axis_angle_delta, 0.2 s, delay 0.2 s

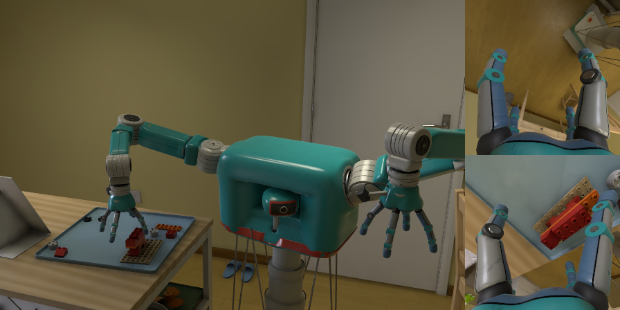R 373 -390 104, 0 1 -100, -42 91 1, 126, tips 0 -72 123, 94 0 111, 0 72 123, -97 0 108. L 386 447 309, 0 0 -100, 0 -100 0, 126, tips 0 73 123, 73 0 123, 0 -73 123, -73 0 123. Base. Camera 1367 673 779, -80 -53 -29, -55 84 0

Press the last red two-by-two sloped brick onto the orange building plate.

right position: 1.6 -3.1 0.5; gripper: 10.4; thumb: 0.0 1.4 0.0; index: 0.3 0.0 -0.2; middle: 0.0 -1.3 0.0; ring: 0.0 0.0 0.0
left position: 0.0 0.0 0.0
base: 0.0 0.0 0.0
